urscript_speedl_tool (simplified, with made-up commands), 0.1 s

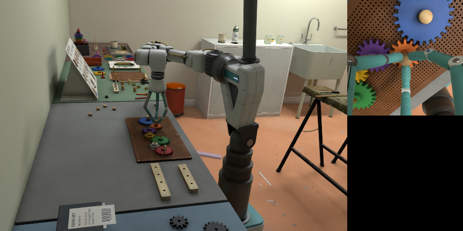R -49 575 1365, 0 100 0, 89 0 47, 11, tips 0 -11 198, 10 6 199, -12 8 199. Base. Camera 625, 2 37 93, 100 -6 0

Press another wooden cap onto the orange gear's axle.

speedl(in_tool([-0.002, -0.002, 0.025, 0.00, 0.00, 0.00]), a=5)
rq_move(211)
set_thumb([0.000, 0.000, 0.000])
set_index([0.000, 0.000, 0.000])
set_middle([0.000, 0.000, 0.000])
set_base([0.000, 0.000, 0.00])
